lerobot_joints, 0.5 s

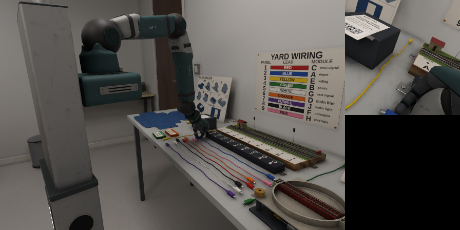R joints -12 73 101 -36 30, 584 143 15, 7 32 -94, 98 -20 0, 6, tips 15 32 124, 16 61 125, 6 44 74. Torso joints 812. Base. Camera -174 -684 417, 56 79 -24, 81 -59 -4
{"j1.pos": -12.1, "j2.pos": 73.3, "j3.pos": 101.4, "j4.pos": -35.9, "j5.pos": 29.9, "grip.pos": 6, "thumb_x.pos": 14.9, "thumb_y.pos": 31.9, "thumb_z.pos": 124.3, "index_x.pos": 15.7, "index_y.pos": 61.5, "index_z.pos": 125.4, "middle_x.pos": 6.2, "middle_y.pos": 43.7, "middle_z.pos": 74.5, "t1.pos": 811.6, "forward.pos": 0.0, "left.pos": 0.0, "turn_left.pos": 0.0}

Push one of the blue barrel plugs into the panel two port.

{"j1.pos": -12.2, "j2.pos": 73.4, "j3.pos": 101.4, "j4.pos": -36.0, "j5.pos": 29.9, "grip.pos": 0, "thumb_x.pos": 15.0, "thumb_y.pos": 36.1, "thumb_z.pos": 123.9, "index_x.pos": 15.7, "index_y.pos": 56.5, "index_z.pos": 125.4, "middle_x.pos": 6.2, "middle_y.pos": 43.6, "middle_z.pos": 74.2, "t1.pos": 811.6, "forward.pos": 0.0, "left.pos": 0.0, "turn_left.pos": 0.0}
